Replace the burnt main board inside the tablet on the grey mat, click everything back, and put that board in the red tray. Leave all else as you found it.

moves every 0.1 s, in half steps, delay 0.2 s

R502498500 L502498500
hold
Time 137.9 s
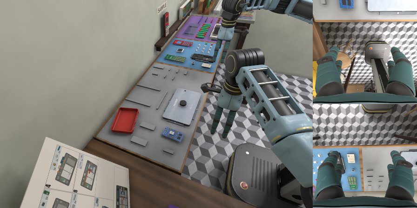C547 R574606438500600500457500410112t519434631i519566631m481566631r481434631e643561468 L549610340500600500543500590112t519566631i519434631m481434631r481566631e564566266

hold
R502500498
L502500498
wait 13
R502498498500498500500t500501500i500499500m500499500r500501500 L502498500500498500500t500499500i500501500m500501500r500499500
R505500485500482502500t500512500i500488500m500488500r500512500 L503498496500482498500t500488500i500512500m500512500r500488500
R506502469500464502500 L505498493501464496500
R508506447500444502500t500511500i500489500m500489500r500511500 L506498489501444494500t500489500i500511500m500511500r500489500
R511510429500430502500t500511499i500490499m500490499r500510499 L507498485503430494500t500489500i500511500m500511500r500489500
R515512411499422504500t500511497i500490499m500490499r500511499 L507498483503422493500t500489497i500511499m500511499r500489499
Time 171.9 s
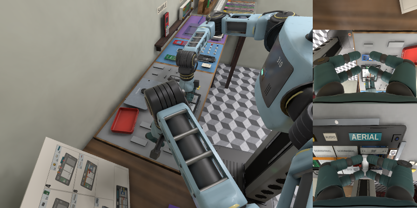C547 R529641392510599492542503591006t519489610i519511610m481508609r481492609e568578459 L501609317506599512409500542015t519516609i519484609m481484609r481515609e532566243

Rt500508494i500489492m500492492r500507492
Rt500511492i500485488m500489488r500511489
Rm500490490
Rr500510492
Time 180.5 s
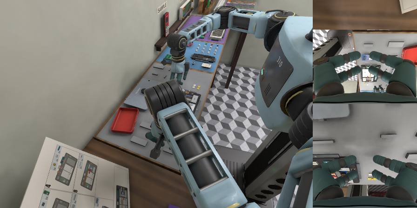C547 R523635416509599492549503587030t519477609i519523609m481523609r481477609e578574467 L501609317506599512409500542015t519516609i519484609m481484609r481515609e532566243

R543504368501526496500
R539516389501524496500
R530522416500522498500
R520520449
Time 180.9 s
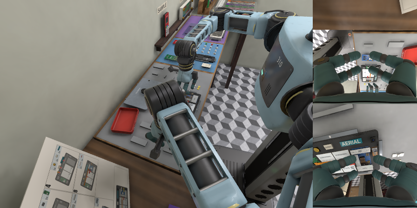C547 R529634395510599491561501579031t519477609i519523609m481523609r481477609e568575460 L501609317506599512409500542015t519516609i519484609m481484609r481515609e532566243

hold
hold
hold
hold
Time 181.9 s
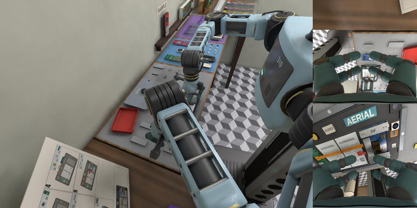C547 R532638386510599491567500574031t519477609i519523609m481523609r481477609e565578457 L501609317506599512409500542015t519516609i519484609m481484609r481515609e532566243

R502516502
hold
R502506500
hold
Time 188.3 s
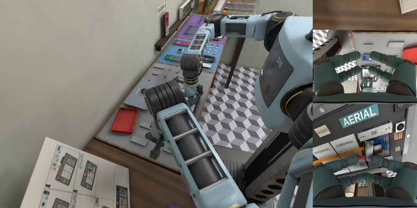C547 R533640386510599491567500574000t519492604i519504600m481505600r481495600e566578457 L501609317506599512409500542015t519516609i519484609m481484609r481515609e532566243

Rt500500505i500503510m500510509r500490509
Ri500504509
Rt500500504i500503508m500509507
R499498508505506495500t500492501i500511504m500512503r500488503
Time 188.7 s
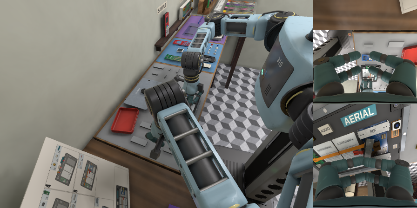C547 R533639386510599491567500574000t519492607i519504603m481507604r481492604e566578457 L501609317506599512409500542015t519516609i519484609m481484609r481515609e532566243

R490494521515520486500m500508501r500492501
R487492526519526483500m500505500r500496500
R490494521517520487500m500501500
Rm500498500r500502500
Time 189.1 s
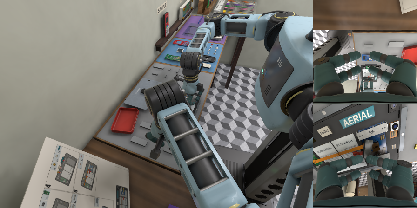C547 R532639388513599494571495570012t519485610i519514609m481519609r481481609e564577456 L501609317506599512409500542015t519516609i519484609m481484609r481515609e532566243

R501498504
Rt500500499m500498500r500502500
Rm500498500r500502500
hold
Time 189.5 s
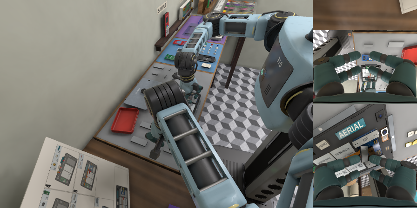C547 R531638390518598499575488565016t519484610i519516609m481518609r481482609e563577454 L501609317506599512409500542015t519516609i519484609m481484609r481515609e532566243

hold
R502504500m500499500
R502510500r500501500
R502514500t500501500i500499500m500499500
R502514500
R502512500
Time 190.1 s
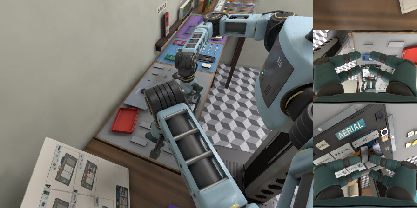C547 R531639390518598499575487565016t519484609i519516609m481516609r481484609e563577454 L501609317506599512409500542015t519516609i519484609m481484609r481515609e532566243

hold
hold
R504502501
Rt500504500i500495500m500495500r500505500
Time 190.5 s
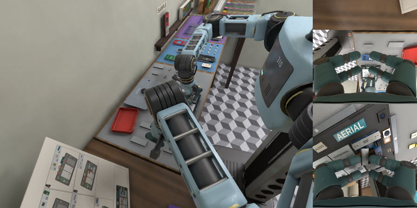C547 R531641390517598499575488565014t519485609i519515609m481516609r481484609e563578454 L501609317506599512409500542015t519516609i519484609m481484609r481515609e532566243

hold
Rt500504501i500495500m500495500
R502500502t500504500i500495500m500495500r500505500
Rt500503500i500497500m500495500r500505500
Rt500499500i500500499m500495500
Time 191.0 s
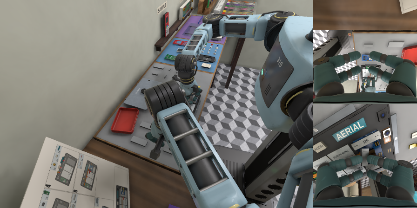C547 R531641390517598499575488565006t519489609i519511609m481511609r481489609e563578454 L501609317506599512409500542015t519516609i519484609m481484609r481515609e532566243

Ri500500499m500495500r500505500
Rt500502499i500497498m500499499r500501499
Rt500505497i500494496m500497496r500503496
Rt500506496i500491494m500494493r500506494
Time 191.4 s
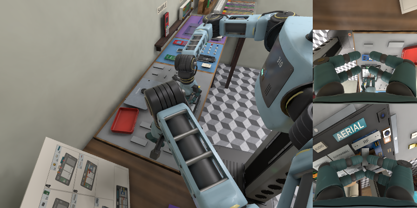C547 R531641390517598499575488565006t519488609i519511609m481506610r481493609e563578454 L501609317506599512409500542015t519516609i519484609m481484609r481515609e532566243

Rt500506496
Rm500495496
hold
Rr500505497
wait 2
R502498500
R502494500
R502488500
R502484502
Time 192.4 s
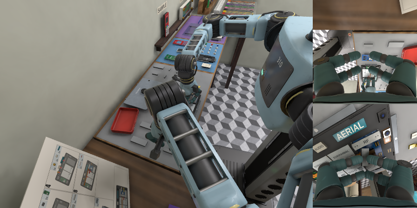C547 R531641390517598499575487565006t519489609i519511609m481505607r481494607e563578454 L501609317506599512409500542015t519516609i519484609m481484609r481515609e532566243

R502486502
hold
hold
R502498500
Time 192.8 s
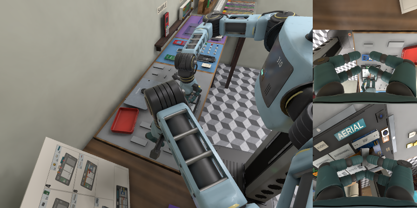C547 R531639390517598499575488565006t519489609i519511610m481505607r481494607e563577454 L501609317506599512409500542015t519516609i519484609m481484609r481515609e532566243

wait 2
R499490516500492502500
R496484534498484502500
R490480563497476504500t500505497m500496497r500504497
R486484587497470504500
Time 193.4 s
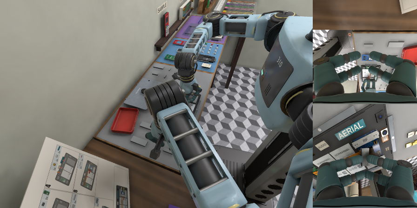C547 R531638391517599499574488567006t519489609i519511610m481505607r481494607e564577455 L501609317506599512409500542015t519516609i519484609m481484609r481515609e532566243

R480492606497466506500
R478498618497464506500i500492494
R478506620497464506500
R479514614497464506500
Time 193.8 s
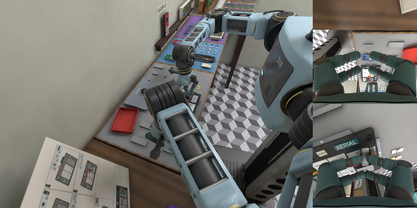C547 R528636404515599500562491578006t519489609i519511610m481506607r481494607e571574462 L501609317506599512409500542015t519516609i519484609m481484609r481515609e532566243

R483522592497468504500
R488528567499472504500
R495528540500480502500
R499522518
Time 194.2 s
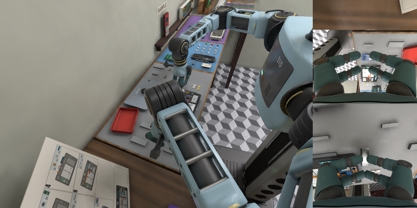C547 R524638421513599500547494588006t519489609i519511610m481506607r481494607e578574467 L501609317506599512409500542015t519516609i519484609m481484609r481515609e532566243

R501516506
Rt500504498i500494496m500497498r500503498
R502506500t500501499i500498498m500499499r500501499
Rt500499500i500501500m500501500r500499500
